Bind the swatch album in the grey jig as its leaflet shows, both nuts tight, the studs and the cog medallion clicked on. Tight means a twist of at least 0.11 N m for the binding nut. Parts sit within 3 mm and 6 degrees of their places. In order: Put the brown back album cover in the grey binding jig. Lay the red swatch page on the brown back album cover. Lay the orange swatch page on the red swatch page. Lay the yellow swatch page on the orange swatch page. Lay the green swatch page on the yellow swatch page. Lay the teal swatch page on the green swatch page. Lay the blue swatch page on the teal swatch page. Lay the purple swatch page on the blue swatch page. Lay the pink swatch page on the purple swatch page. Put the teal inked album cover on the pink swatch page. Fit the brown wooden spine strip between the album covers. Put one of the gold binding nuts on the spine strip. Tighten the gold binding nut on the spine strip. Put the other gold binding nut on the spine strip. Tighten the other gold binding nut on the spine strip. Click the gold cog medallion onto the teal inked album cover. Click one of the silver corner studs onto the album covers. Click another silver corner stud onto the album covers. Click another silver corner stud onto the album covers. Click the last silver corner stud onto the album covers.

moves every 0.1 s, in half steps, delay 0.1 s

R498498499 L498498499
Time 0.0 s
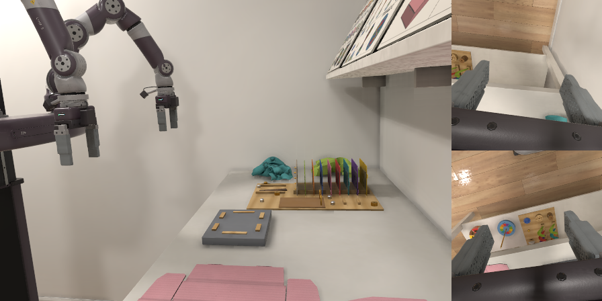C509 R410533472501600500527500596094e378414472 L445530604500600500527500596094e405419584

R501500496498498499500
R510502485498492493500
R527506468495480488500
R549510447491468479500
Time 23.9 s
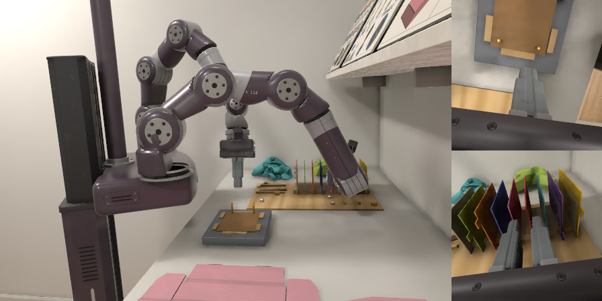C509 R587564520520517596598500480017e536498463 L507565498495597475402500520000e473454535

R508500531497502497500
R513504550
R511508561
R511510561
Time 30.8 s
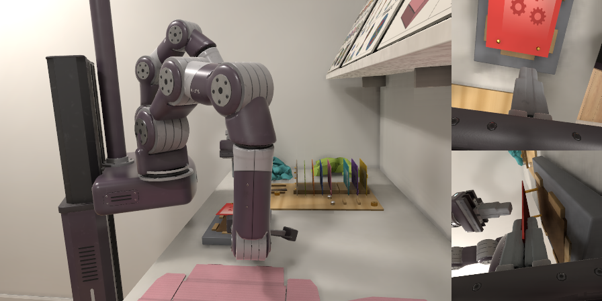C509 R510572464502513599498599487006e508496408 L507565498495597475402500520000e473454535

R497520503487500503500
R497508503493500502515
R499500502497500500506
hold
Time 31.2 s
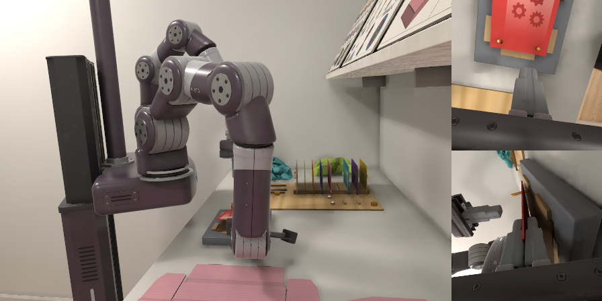C509 R510575465502519598496598481014e508496408 L507565498495597475402500520000e473454535

hold
hold
hold
R494494476
R490488453
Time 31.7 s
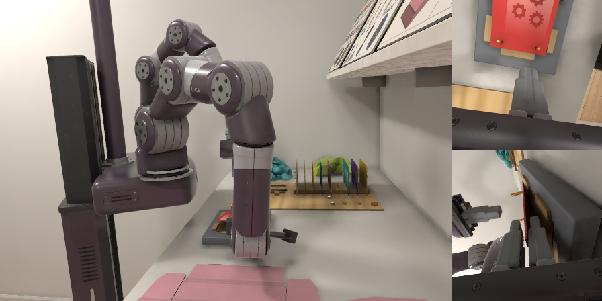C509 R510575464502520598496598480012e508496408 L507565498495597475402500520000e473454535

R499480442
R517474449500500497500
R549468479500498487500
R577464515498496475500
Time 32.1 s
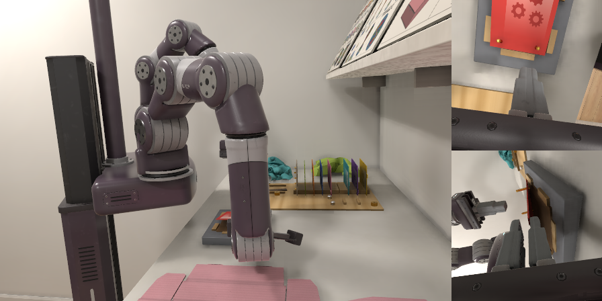C509 R512571453502520598498598480012e504493405 L507564498495597475402500520000e473454535

R583472557495496456500
R579482587495496441500
R574488599494496432500
R573488600494498432500
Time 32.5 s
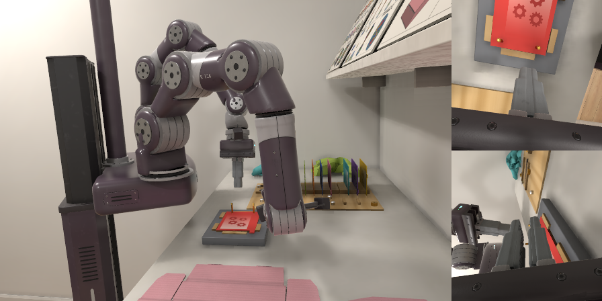C509 R530566466505522597533592477012e514487417 L507565498495597475402500520000e473454535

R574486601494498432500
R574488601493496431505
R574488601493496431500
R574488601493496431500
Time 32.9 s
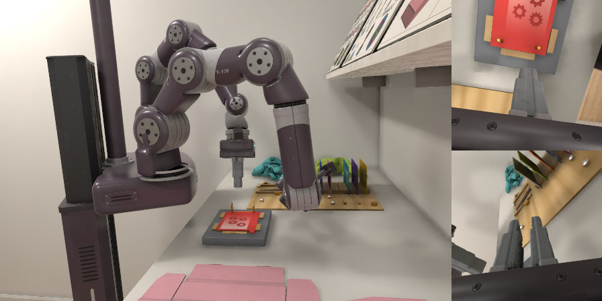C509 R546563488511523597573564476017e523484435 L507565498495597475402500520000e473454535

R573488603494498432500
R569490602494498435500
R557498600494498445500
R546506598495498454500
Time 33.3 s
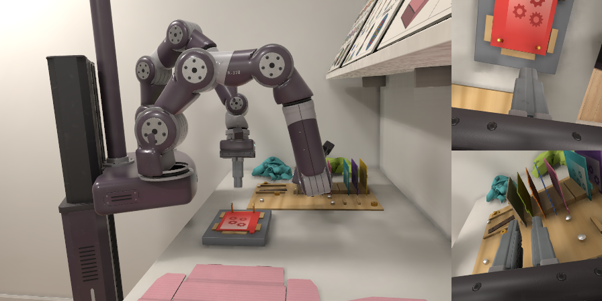C509 R562561510518520596595522478017e527485454 L507565498495597475402500520000e473454535

R532512587496500465500
R519514571496500476500
R507510542499500486500
hold
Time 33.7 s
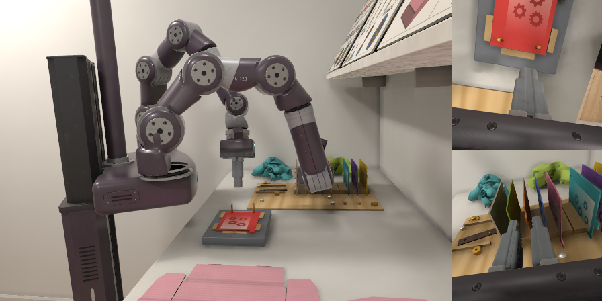C509 R568563527520518596598500480017e530490467 L507565498495597475402500520000e473454535

R499500502500502500500
hold
hold
R505504528
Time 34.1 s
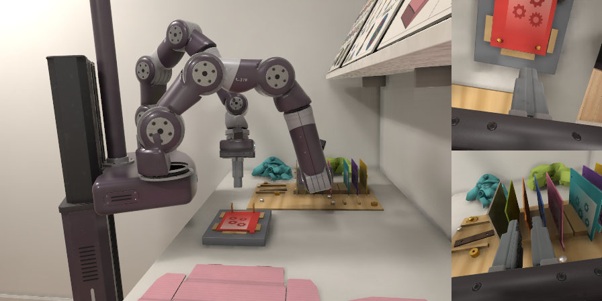C509 R568564527521518596598499479017e530491468 L507565498495597475402500520000e473454535

R509510555
R510512566
R510510563
R507506542
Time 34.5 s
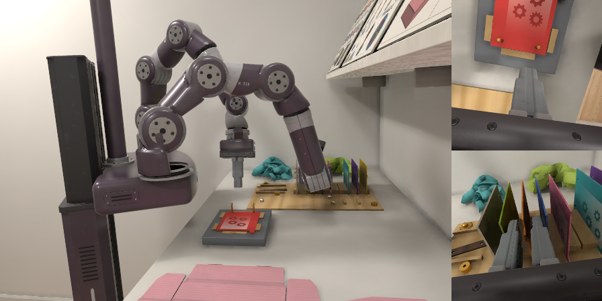C509 R571566539521518596598499479017e530494477 L507565498495597475402500520000e473454535

R502502520
hold
hold
hold
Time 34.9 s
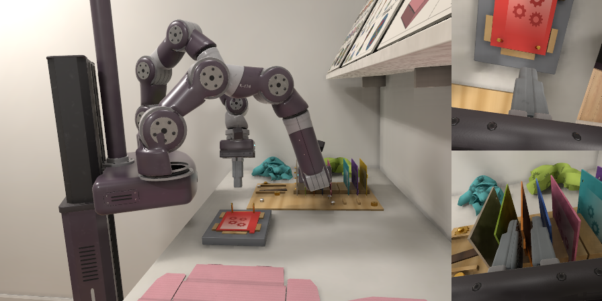C509 R571567542521518596598499479017e530495479 L507565498495597475402500520000e473454535

R497498500500500500483
hold
hold
hold
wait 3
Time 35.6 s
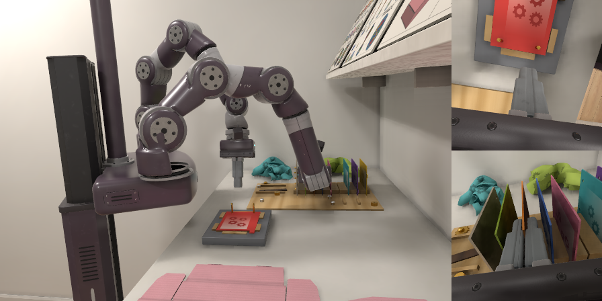C509 R571567542521518596598499479006e530495479 L507565498495597475402500520000e473454535

hold
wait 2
R500478494
R497458482
R488462446
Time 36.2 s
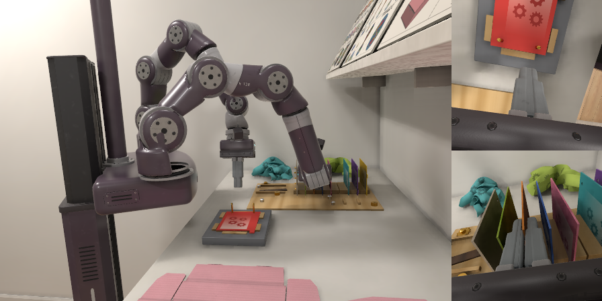C509 R571564541521518596598500479006e530494478 L507565498495597475402500520000e473454535

R479478410
R475490387
R472494378
R471494376502498501500
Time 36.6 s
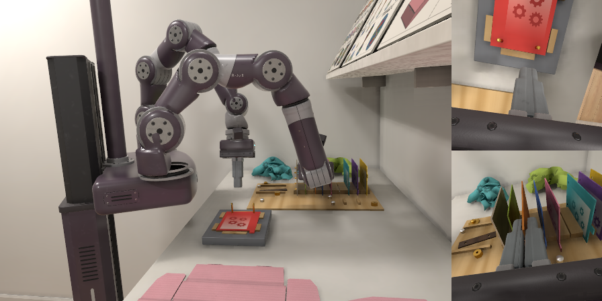C509 R567560521522518596598499478006e528487466 L507565498495597475402500520000e473454535

R467494378502498507500
R456498390505500525500
R446502403507502548500
R439506417510502566500
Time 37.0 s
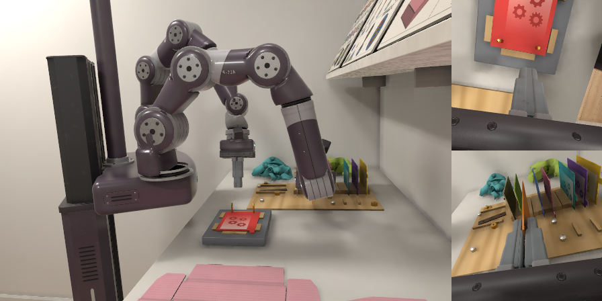C509 R560560496520518596597512477006e525485448 L507565498495597475402500520000e473454535

R433508431512502576500
R432508438513502578500
R432508438513502581500
R432508438513502581500
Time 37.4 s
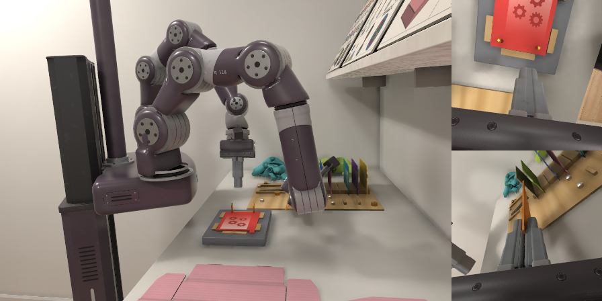C509 R545562478512519597570568478006e521486431 L507565498495597475402500520000e473454535

R434508439511502580500
R432508438511502580500
R431508442513500578500
R418510457510500566500
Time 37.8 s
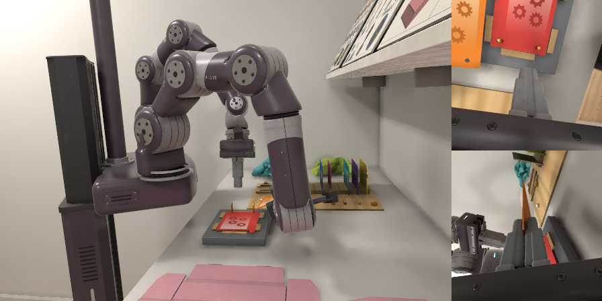C509 R532564466506516599527595483006e517488421 L507565498495597475402500520000e473454535

R409512478507500548500
R416510500504500527500
R433508512
R454506514
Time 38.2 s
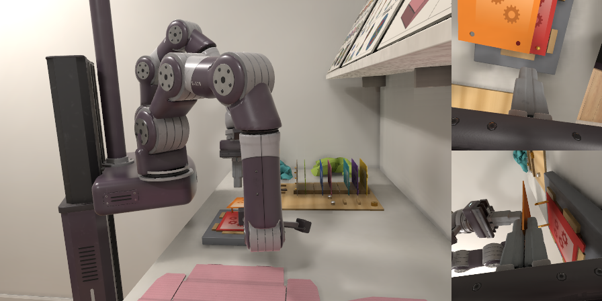C509 R516567462503512599498599488006e509492411 L507564498495597475402500520000e473454535

R471506510
R484506507
R491506505
hold
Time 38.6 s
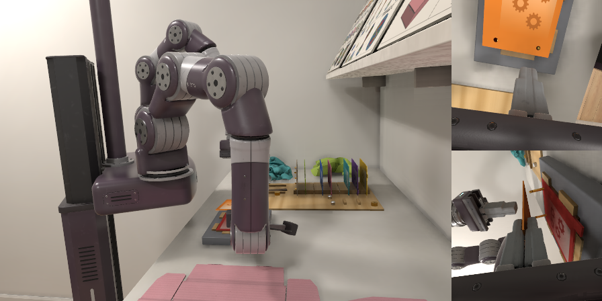C509 R510569464502512599498599488006e506493409 L507565498495597475402500520000e473454535

hold
hold
R499504502
R499510502
R499512502
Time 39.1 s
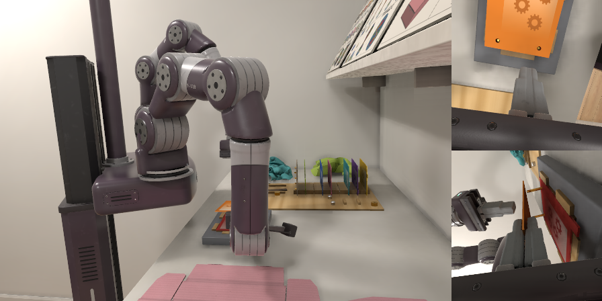C509 R510570464502512599498599488006e506494409 L507564498495597475402500520000e473454535

R499510502
hold
hold
hold
R499510502493500502500
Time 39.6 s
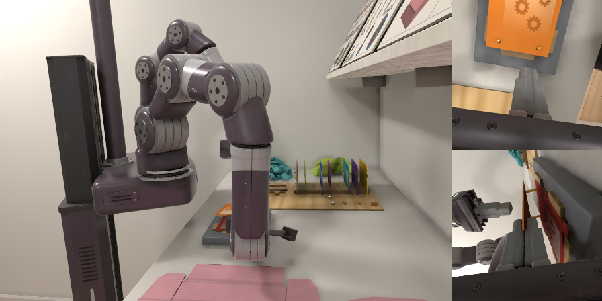C509 R510572464502512599498599488006e507496409 L507564498495597475402500520000e473454535

R499520502486498504500
R499516502487498503500
R499506502494500500514
R497500503497500500506
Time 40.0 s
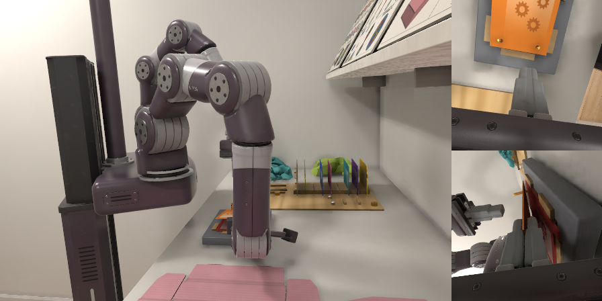C509 R510575464501519598496598481010e507495409 L507565498495597475402500520000e473454535

hold
R499500502500500500500
hold
hold
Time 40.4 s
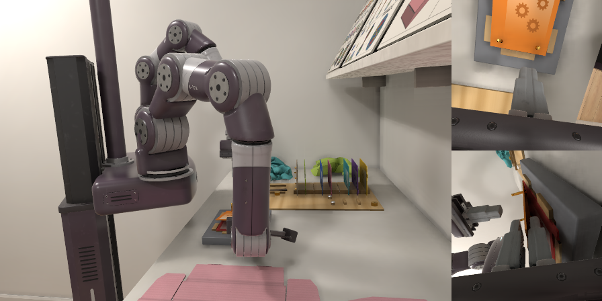C509 R510575464501520598496598480012e507495410 L507565498495597475402500520000e473454535

hold
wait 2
R492492475
R491486448
R505478439
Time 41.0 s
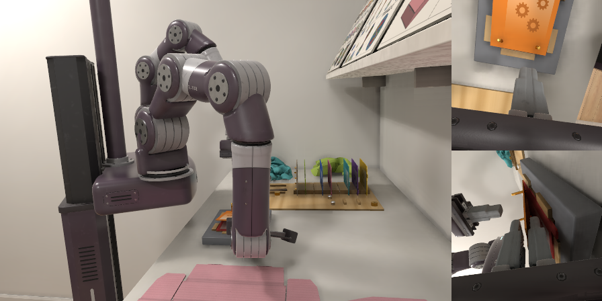C509 R509574461502520598496598480012e504494407 L507565498495597475402500520000e473454535

R525470448500500497500
R561466478500498487500
R593468510498498475500
R609478542495496462500
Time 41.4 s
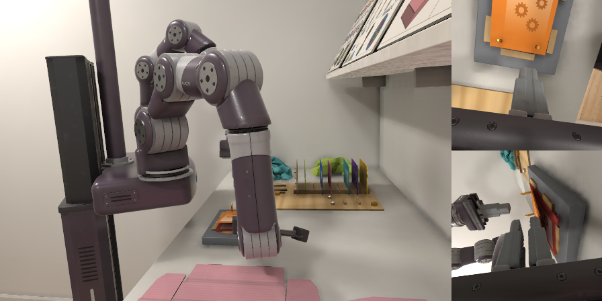C509 R518568453502520598502598480012e508490410 L507564498495597475402500520000e473454535

R615486562494496451500
R613490571495498446500
R611490573495498444505
R613492571495498444500
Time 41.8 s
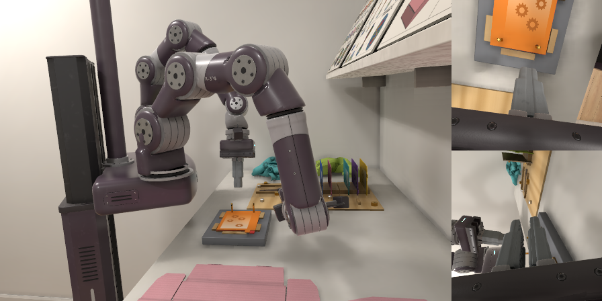C509 R540565464505522597532592477012e518488421 L507565498495597475402500520000e473454535

R614492572495498444500
R613490571495498444500
R613490571495498444500
R613490571495500444500
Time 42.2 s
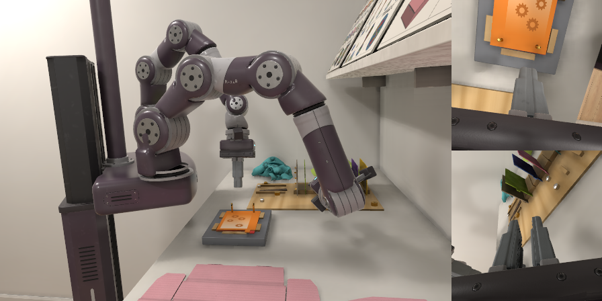C509 R565563479510523597567570477017e528491435 L507565498495597475402500520000e473454535

R611488573495500444500
R614490575494498442500
R609492576494498445500e537544552 Le499500502
R597498587494498448500
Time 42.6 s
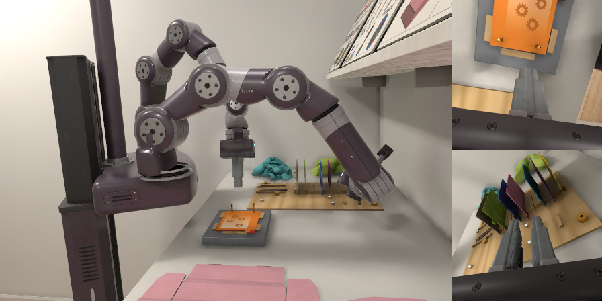C509 R589561494515521597590537478017e535498447 L507565498495597475402500520000e473454535

R578506594495500454500
R552512588497502463500
R531514575499502473500
R513508547500502484500
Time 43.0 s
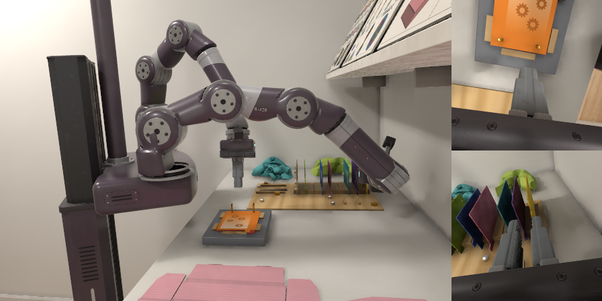C509 R606562513519519596598505480017e541509459 L507565498495597475402500520000e473454535

hold
hold
hold
R505504528
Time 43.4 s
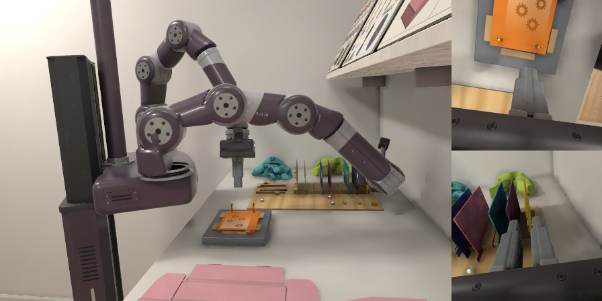C509 R608564518521518596598499479017e541512462 L507565498495597475402500520000e473454535

R511508556
R515512570499500502500
R511510564
R507506542
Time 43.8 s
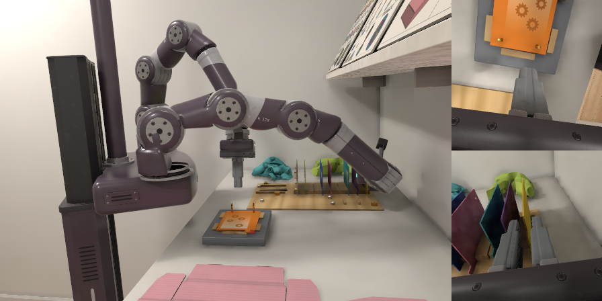C509 R610566529520518596598500480017e541519469 L507565498495597475402500520000e473454535

R502500520
hold
hold
hold
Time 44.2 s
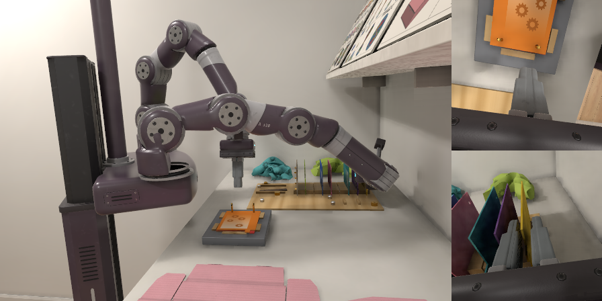C509 R611566533521518596598500479017e541520471 L507565498495597475402500520000e473454535

R499498502500500500483
hold
hold
R497498500
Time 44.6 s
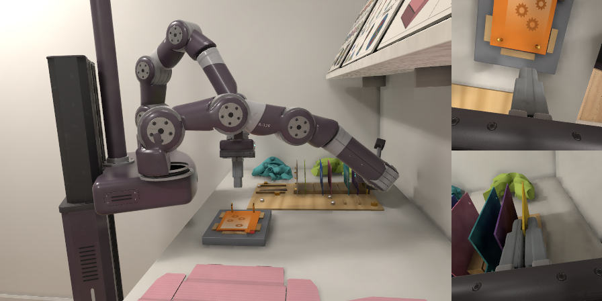C509 R611566533520518596598500479006e541520471 L507565498495597475402500520000e473454535

hold
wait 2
R496476492
R494456479
R485460440
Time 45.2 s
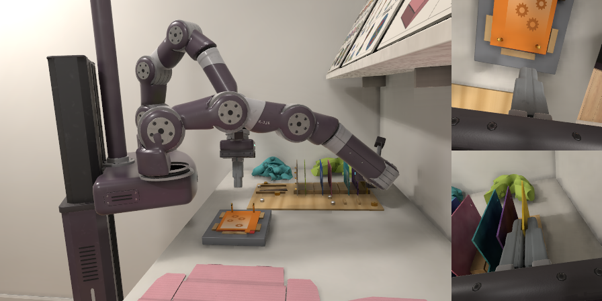C509 R611562531521518596598500479006e541515470 L507565498495597475402500520000e473454535

R477480400
R472488378
R472492372
R465494371502500504500
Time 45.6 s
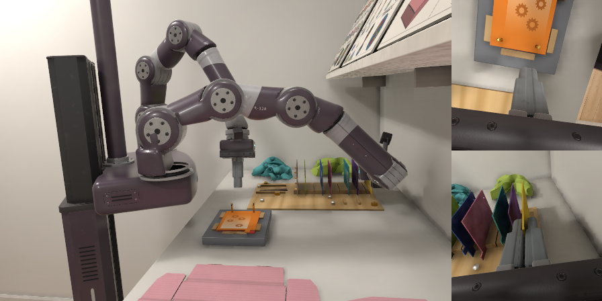C509 R606559507521518596598499478006e540507456 L507565498495597475402500520000e473454535

R454496378501500511500
R426498399504500532500
R397502421508500553500
R377506438512500567500
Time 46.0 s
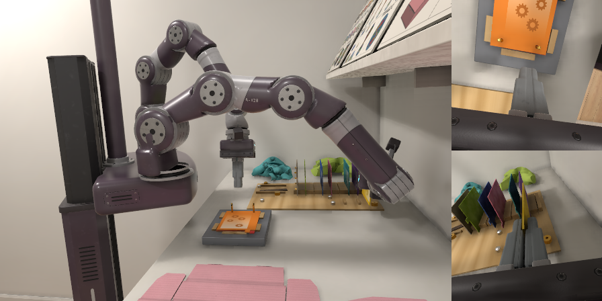C509 R594560486520519596596516477006e536502444 L507565498495597475402500520000e473454535

R369508450512500573500
R368508455512500576500
R367506453511500577500
R368506455511500577500
